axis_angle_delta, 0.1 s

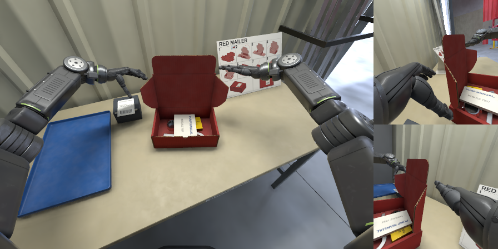R 677 -177 985, -13 62 -77, 74 58 34, 26, tips 51 84 64, 22 118 84, 3 127 87, -15 122 82, -33 103 71. L 665 198 985, -9 -63 -77, -78 53 -34, 81, tips 13 11 103, 18 -88 105, 4 -90 105, -11 -90 102, -24 -87 86. Base. Head 0 47. Camera 135 0 1335, 68 0 -73, 0 -100 0

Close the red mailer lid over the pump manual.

right position: 0.0 0.0 0.0; gripper: 5.9; thumb: -0.2 -6.4 3.6; index: -0.4 -2.2 1.7; middle: 0.0 -2.7 1.6; ring: 0.3 -1.8 1.4; little: 0.5 -0.8 0.9
left position: 0.0 0.0 0.0; thumb: 0.0 0.0 0.0; index: 0.0 -0.1 0.0; middle: 0.0 0.0 0.0; ring: 0.0 0.0 0.0; little: 0.0 0.1 0.0
base: 0.0 0.0 0.0
head: -0.1 0.0
